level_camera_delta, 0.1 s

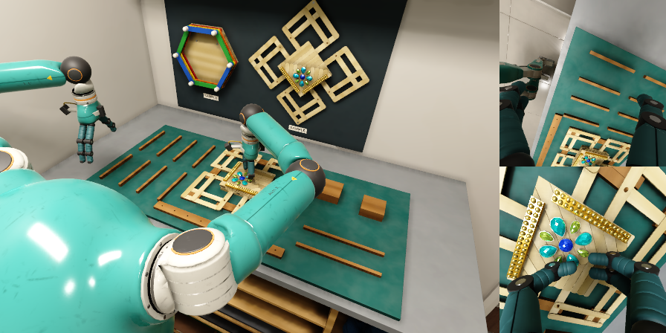R 11 655 836, -2 99 12, -10 -12 99, 15, tips 0 -17 130, 12 15 131, -12 16 131. L -455 529 804, 0 100 1, 10 -1 99, 126, tips 0 88 138, 12 -86 139, -12 -87 139. Base. Camera 1507, 1 60 80, 100 -2 0

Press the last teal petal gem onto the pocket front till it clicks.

R500505502502500500501t500499500i500500500m500501500 L500500500t500500500i500500500m500500500 B500500500
